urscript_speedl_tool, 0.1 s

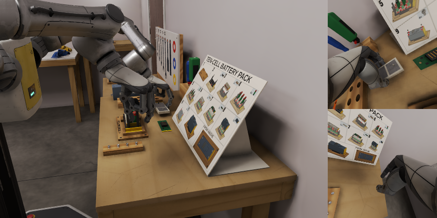R -73 276 654, 0 100 0, 95 0 -31, 14, tips 15 29 134, 16 72 135, 7 47 80, -11 44 71. L -24 416 1110, 0 100 0, -96 0 -27, 45, tips 14 -20 134, 26 -82 136, 7 -82 135, -11 -44 64. Base. Camera 448, -1 36 93, 100 2 0

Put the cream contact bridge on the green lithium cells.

speedl(in_tool([0.001, -0.004, -0.001, 0.00, 0.00, 0.00]), a=5) # right
rq_move(220) # right
set_thumb([0.000, 0.000, 0.000]) # right
set_index([0.000, 0.000, 0.000]) # right
set_middle([0.000, 0.000, 0.000]) # right
set_ring([0.000, 0.000, 0.000]) # right
speedl(in_tool([0.023, 0.035, -0.103, 0.00, 0.01, -0.62]), a=5) # left
rq_move(180) # left
set_thumb([0.009, -0.006, 0.002]) # left
set_index([0.000, 0.000, 0.000]) # left
set_middle([0.000, 0.000, 0.000]) # left
set_ring([0.000, -0.002, -0.018]) # left
set_base([0.000, 0.000, 0.00])
